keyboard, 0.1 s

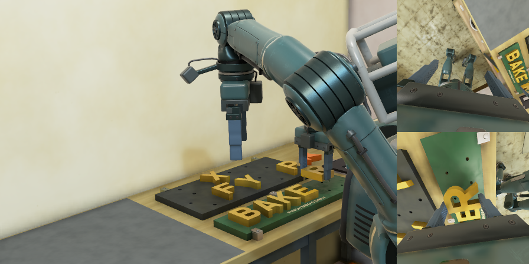R 290 550 1531, -2 100 -1, 65 0 -76, 71. L 57 310 1038, 0 100 0, 14 0 99, 110. Base. Camera 604, -1 26 96, 100 5 0

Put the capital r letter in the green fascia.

R> d1 f6 i1 x15
